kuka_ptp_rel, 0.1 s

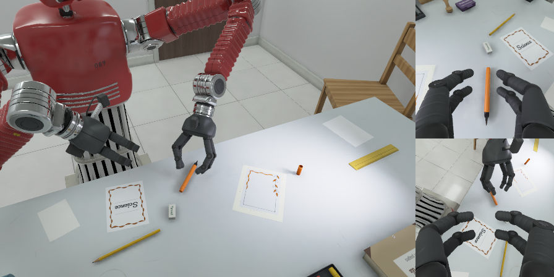R joints 82 13 -40 90 86 -100 40, 551 40 169, -9 61 -79, 89 40 21, 33, tips 18 -25 130, 18 25 131, -18 25 131, -18 -25 131. L joints -31 126 29 124 -101 19 -63, 563 205 58, 50 -46 -74, -68 -73 -1, 40, tips 18 28 147, 18 -28 147, -18 -32 147, -18 32 147. Torso joints 240. Camera 1094 -13 675, -67 34 -66, 42 90 3

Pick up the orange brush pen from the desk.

R: PTP_REL {A1 1.51, A2 -0.97, A3 -2.59, A4 -1.80, A5 -0.52, A6 0.14, A7 -1.20}
R: GRIP(33.8)
L: PTP_REL {A1 0.91, A2 -2.68, A3 0.05, A4 0.61, A5 -4.41, A6 2.41, A7 4.87}
